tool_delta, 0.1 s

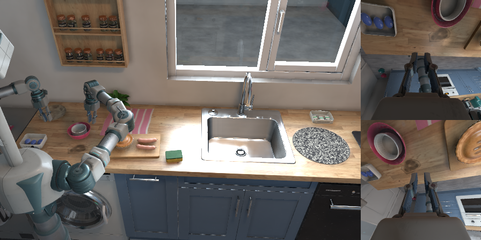R -509 1100 1389, -16 99 -6, 93 13 -35, 16. L -748 1070 1369, 14 98 -11, 99 -13 4, 16. Base. Camera 1287, 0 62 78, 100 0 0

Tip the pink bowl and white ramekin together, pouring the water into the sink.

R514486521507497508500 L543505527493497491500
